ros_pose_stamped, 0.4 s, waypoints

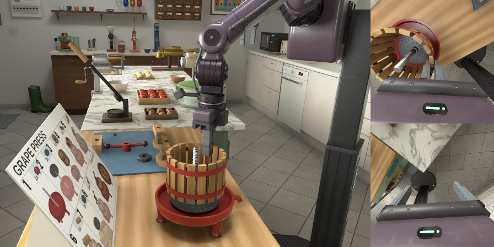R 422 -207 395, 0 0 -100, 0 -100 0, 110. L 139 634 169, 0 -1 -100, 12 -99 1, 9. Base. Camera -253 1330 500, 53 -79 -31, -82 -56 3
right_pose: {position: {x: 0.4219, y: -0.2070, z: 0.3948}, orientation: {x: 1.000, y: 0.000, z: -0.001, w: 0.001}}
right_gripper: {position: 0.1100}
left_pose: {position: {x: 0.1394, y: 0.6339, z: 0.1689}, orientation: {x: 0.998, y: 0.062, z: 0.000, w: 0.005}}
left_gripper: {position: 0.0092}
base: {forward: 0.0000, left: 0.0000, turn_left: 0.000}

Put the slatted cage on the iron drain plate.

right_pose: {position: {x: 0.4218, y: -0.2070, z: 0.3948}, orientation: {x: 1.000, y: 0.000, z: 0.000, w: 0.000}}
left_pose: {position: {x: 0.1381, y: 0.6332, z: 0.1546}, orientation: {x: 0.998, y: 0.062, z: 0.000, w: -0.003}}
left_gripper: {position: 0.0004}
